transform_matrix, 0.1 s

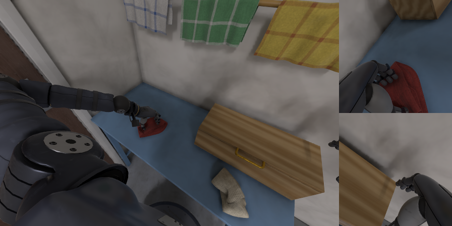R 499 -260 233, 0 0 -100, 100 0 0, 96, tips 15 -12 123, 21 106 124, 4 106 125, -13 107 122, -28 104 102. L 397 366 29, 0 0 -100, -92 40 0, 62, tips 15 -8 125, 21 -86 125, 4 -86 126, -12 -86 122, -27 -88 109. Base. Head 35 48. Camera 115 45 586, 55 38 -74, 57 -82 0
right matrix: -0.001 1.000 0.000 0.499 1.000 0.001 0.000 -0.260 0.000 0.000 -1.000 0.233; gripper: 0.096; thumb: 0.015 -0.012 0.123; index: 0.021 0.106 0.124; middle: 0.004 0.106 0.125; ring: -0.013 0.107 0.122; little: -0.028 0.104 0.102
left matrix: -0.399 -0.917 0.002 0.397 -0.917 0.399 0.002 0.366 -0.002 -0.001 -1.000 0.029; gripper: 0.062; thumb: 0.015 -0.008 0.125; index: 0.021 -0.086 0.125; middle: 0.004 -0.086 0.126; ring: -0.012 -0.086 0.122; little: -0.027 -0.088 0.109
base: 0.000 0.000 0.000
head: 0.611 0.837

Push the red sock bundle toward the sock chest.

right matrix: -0.001 1.000 0.000 0.500 1.000 0.001 0.000 -0.260 0.000 0.000 -1.000 0.233
left matrix: -0.462 -0.887 0.002 0.389 -0.887 0.462 0.002 0.339 -0.002 -0.001 -1.000 0.028
